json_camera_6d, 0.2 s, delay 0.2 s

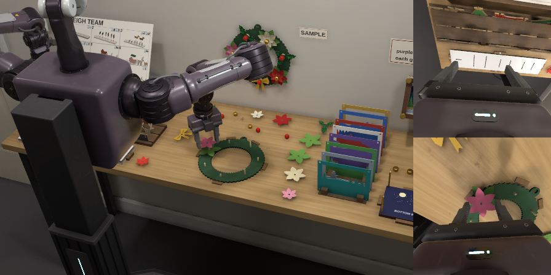R 4 16 1956, 11 79 60, 92 -30 24, 58. L -581 -188 2068, 11 79 60, 91 16 -38, 110. Base. Camera 1242, -11 -79 -60
{"right": {"position": [0.004, 0.016, 1.956], "rotation": [-0.369, -0.530, 0.764, 0.923, -0.303, 0.235], "gripper": 0.058}, "left": {"position": [-0.581, -0.188, 2.068], "rotation": [0.392, -0.590, 0.706, 0.913, 0.157, -0.376], "gripper": 0.110}, "base": [0.000, 0.000, 0.000]}

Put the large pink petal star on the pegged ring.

{"right": {"position": [0.009, 0.018, 1.955], "rotation": [-0.342, -0.544, 0.767, 0.934, -0.289, 0.211], "gripper": 0.058}, "left": {"position": [-0.581, -0.189, 2.068], "rotation": [0.392, -0.591, 0.705, 0.913, 0.158, -0.375], "gripper": 0.110}, "base": [0.000, 0.000, 0.000]}
